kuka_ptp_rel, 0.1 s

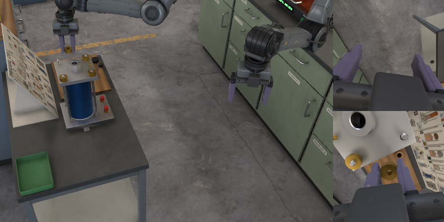R joints 11 22 97 76 -36 -99 -72, 127 -749 293, 14 1 -99, 21 -98 2, 31. L joints 24 -12 -38 89 12 -115 28, 461 -55 404, 0 0 -100, 0 -100 0, 94. Torso joints 658. Base. Camera 1428 -233 1191, -74 -6 -67, -11 99 4

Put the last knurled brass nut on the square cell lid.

R: PTP_REL {A1 1.04, A2 1.66, A3 -1.80, A4 -2.21, A5 1.62, A6 0.07, A7 1.78}
R: GRIP(21.6)
